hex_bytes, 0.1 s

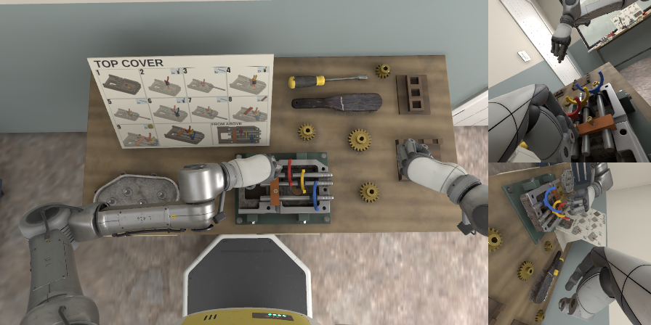R 385 856 188, 16 68 72, -98 3 20, 6, tips 16 35 134, 17 67 136, 7 47 80, -11 44 71. L 59 961 138, 33 94 7, -89 33 -31, 0, tips 22 -47 87, 20 -43 131, 6 -47 80, -11 -43 72. Base. Camera 1051, -1 98 18, 100 1 0

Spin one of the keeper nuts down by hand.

7FD806803800800800EFC8008008008008008008008008008008008007E27DE80E800800800FFF800800800800800800800800800800800800800800800
